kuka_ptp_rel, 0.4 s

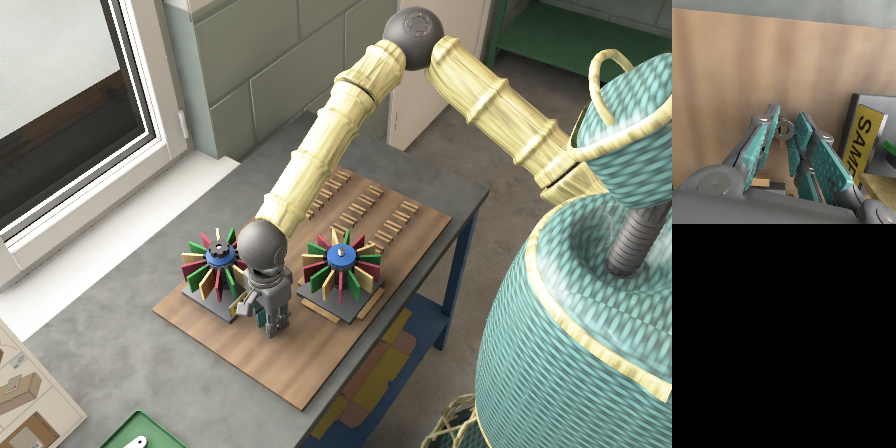R joints 115 6 66 108 -70 -64 13, 567 200 34, 0 0 -100, 98 -19 0, 22. Torso joints 446. Camera 59 681 1046, 40 -56 -73, -81 -59 0

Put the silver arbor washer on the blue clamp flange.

PTP_REL {A1 1.71, A2 1.30, A3 2.47, A4 0.08, A5 2.20, A6 -2.69, A7 -0.94}
GRIP(17.2)
SET_torso({t1 1.0})
